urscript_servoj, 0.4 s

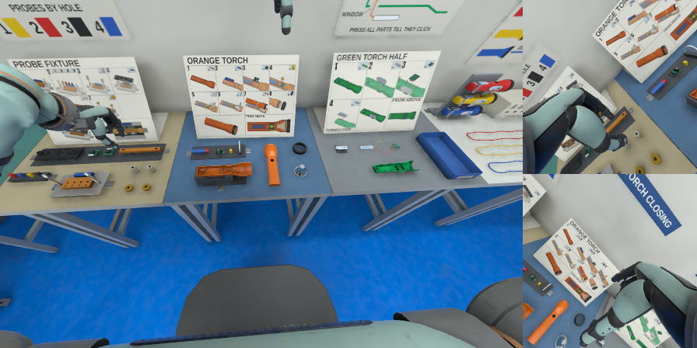R joints 136 54 -87 93 -114 100 -143, 497 -60 1261, 0 0 -100, 100 0 0, 61, tips 13 -11 103, 13 89 104, 5 37 62. L joints 35 65 -2 121 96 -116 76, 481 334 1029, 0 0 -100, -100 -1 0, 18, tips 13 -18 104, 12 -60 105, 5 -37 62. Torso joints 236. Base. Head -4 48. Camera 139 -4 1349, 56 -4 -83, -7 -100 1
servoj([2.3775, 0.9507, -1.5110, 1.6217, -1.9852, 1.7539, -2.4977]) # right
rq_move(63) # right
set_thumb([0.013, -0.011, 0.103]) # right
set_index([0.013, 0.089, 0.104]) # right
set_middle([0.005, 0.037, 0.062]) # right
servoj([0.6129, 1.1363, -0.0292, 2.1035, 1.6826, -2.0195, 1.3216]) # left
rq_move(199) # left
set_thumb([0.013, -0.018, 0.104]) # left
set_index([0.012, -0.060, 0.105]) # left
set_middle([0.005, -0.037, 0.062]) # left
set_torso([0.236])
set_base([0.000, 0.000, 0.0000])
set_head([-0.0662, 0.8442])

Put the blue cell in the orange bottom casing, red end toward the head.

servoj([2.3775, 0.9510, -1.5107, 1.6228, -1.9850, 1.7538, -2.4968]) # right
rq_move(64) # right
set_thumb([0.013, -0.010, 0.103]) # right
set_index([0.014, 0.089, 0.104]) # right
set_middle([0.005, 0.037, 0.063]) # right
servoj([0.6852, 0.9088, -0.2018, 1.9797, 1.3990, -1.9603, 1.2613]) # left
